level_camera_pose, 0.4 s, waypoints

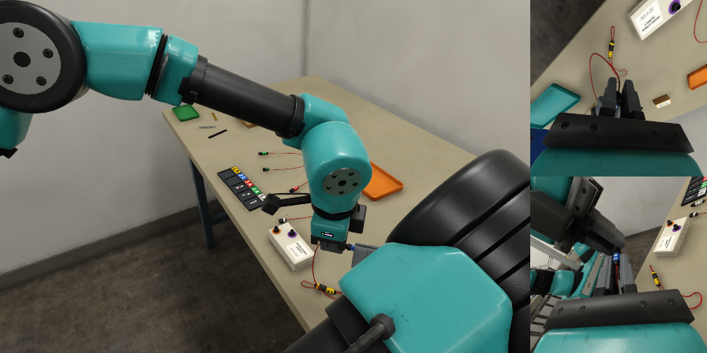R 145 466 396, -94 1 33, 29 53 80, 9. L 100 448 418, 8 98 16, 33 -18 93, 11. Camera 600, -2 59 81, 100 4 0
R536617349406501533529553580009 L525612354508598516533482593011

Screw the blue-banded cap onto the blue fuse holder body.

R536614348406500533505599515000 L525612354508598516533482592000
